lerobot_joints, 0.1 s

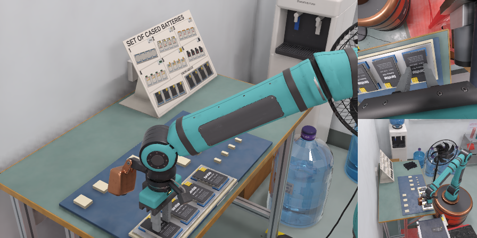R joints -29 -2 123 0 60 30, 515 248 55, 0 1 -100, 2 100 1, 30. Camera 34 904 863, 47 -71 -53, -84 -55 0
{"j1.pos": -28.6, "j2.pos": -2.1, "j3.pos": 122.5, "j4.pos": 0.2, "j5.pos": 59.6, "j6.pos": 29.7, "grip.pos": 28}

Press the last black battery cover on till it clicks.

{"j1.pos": -28.7, "j2.pos": -2.2, "j3.pos": 122.5, "j4.pos": 0.2, "j5.pos": 59.6, "j6.pos": 29.7, "grip.pos": 28}
